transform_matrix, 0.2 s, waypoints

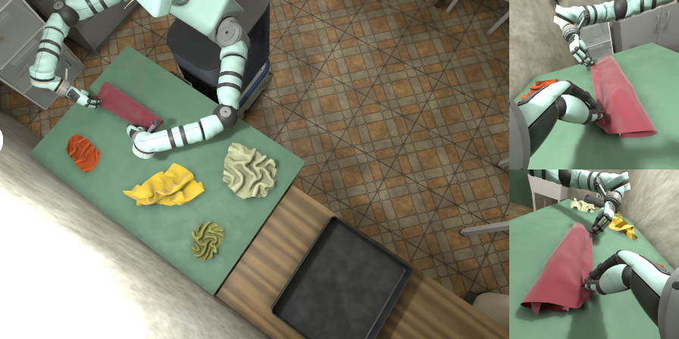R 634 -107 31, -43 16 -89, 32 95 1, 0, tips 12 36 105, 18 43 105, 3 40 106. L 625 113 31, -43 -16 -89, -32 95 -2, 0, tips 13 -37 104, 18 -47 105, 3 -41 107. Base. Camera 756 750 1245, -20 -15 -97, -57 82 -1
right matrix: -0.845 0.315 -0.432 0.634 0.274 0.949 0.156 -0.107 0.460 0.014 -0.888 0.031; gripper: 0.000; thumb: 0.012 0.036 0.105; index: 0.018 0.043 0.105; middle: 0.003 0.040 0.106
left matrix: -0.846 -0.316 -0.430 0.625 -0.271 0.949 -0.164 0.113 0.460 -0.022 -0.888 0.031; gripper: 0.000; thumb: 0.013 -0.037 0.104; index: 0.018 -0.047 0.105; middle: 0.003 -0.041 0.107
base: 0.000 0.000 0.000

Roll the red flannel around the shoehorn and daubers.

right matrix: -0.713 0.400 -0.576 0.637 0.312 0.917 0.250 -0.108 0.628 -0.002 -0.779 0.031; gripper: 0.001; thumb: 0.017 0.070 0.084; index: 0.015 0.020 0.093; middle: 0.005 0.028 0.098
left matrix: -0.718 -0.400 -0.570 0.628 -0.312 0.917 -0.251 0.115 0.623 -0.002 -0.782 0.033; thumb: 0.018 -0.070 0.084; index: 0.016 -0.026 0.094; middle: 0.005 -0.027 0.097
